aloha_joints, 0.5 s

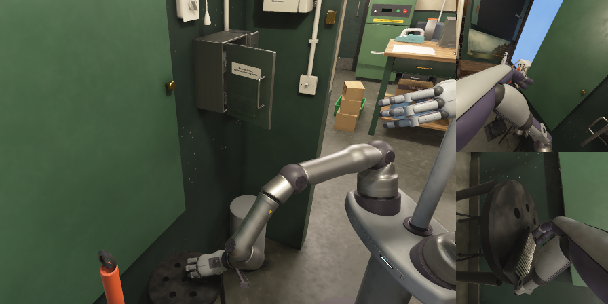R joints -12 88 51 80 -51 -112, 683 -152 606, 7 -62 -78, 100 2 7, 103, tips 16 -9 136, 28 114 137, 5 106 138, -16 103 134. L joints -86 -26 131 -71 71 146, 262 75 1315, 48 -76 -44, -86 -50 -9, 106, tips 17 12 136, 28 -115 137, 5 -116 138, -18 -116 134. Camera 760 614 1563, -18 -84 -51, -98 21 0
[-1.501, -0.459, 2.280, -1.233, 1.231, 2.554, 1.00, 0.017, 0.012, 0.136, 0.028, -0.115, 0.137, 0.005, -0.116, 0.138, -0.018, -0.116, 0.134, -0.204, 1.532, 0.893, 1.404, -0.896, -1.949, 0.97, 0.016, -0.009, 0.136, 0.028, 0.114, 0.137, 0.005, 0.106, 0.138, -0.016, 0.103, 0.134]

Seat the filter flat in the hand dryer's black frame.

[-1.501, -0.459, 2.280, -1.233, 1.231, 2.554, 1.00, 0.017, 0.012, 0.136, 0.028, -0.115, 0.137, 0.006, -0.116, 0.138, -0.018, -0.116, 0.134, -0.219, 1.467, 0.950, 1.423, -0.905, -1.961, 0.83, 0.017, 0.000, 0.138, 0.028, 0.105, 0.138, 0.005, 0.106, 0.138, -0.017, 0.104, 0.134]
